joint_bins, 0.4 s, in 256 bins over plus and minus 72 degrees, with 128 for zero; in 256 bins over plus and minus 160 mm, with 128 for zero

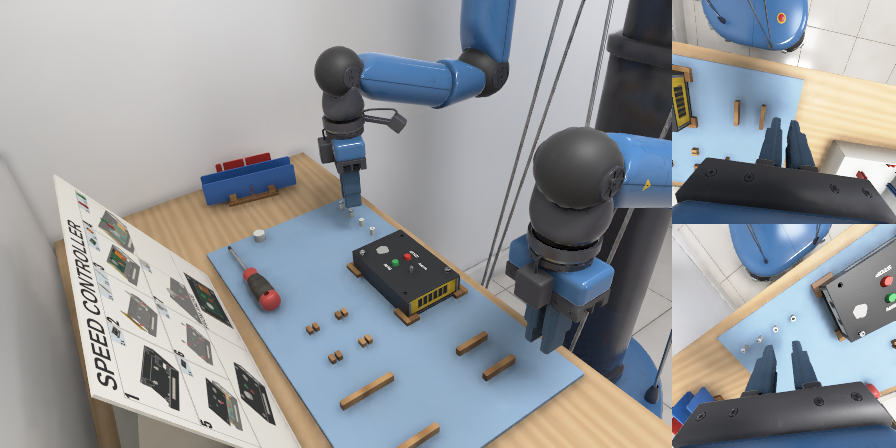R joints -1 -5 117 0 -111 24, 393 -207 86, 0 1 -100, 39 92 1, 24. L joints -1 -5 118 0 -113 0, 391 213 95, 0 0 -100, 1 100 0, 12. Torso joints 730. Camera 774 460 566, -37 -73 -57, -85 52 -10

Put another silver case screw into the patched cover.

138 124 131 128 129 56 66 128 128 128 128 128 128 32 128
